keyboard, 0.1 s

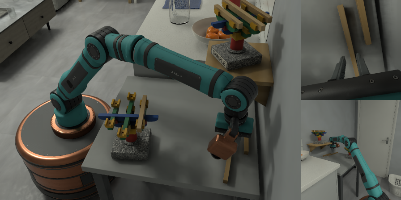R 222 752 647, -1 100 1, 95 1 -32, 28. Base. Camera 805, -4 64 77, 100 7 0

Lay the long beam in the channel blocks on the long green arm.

-
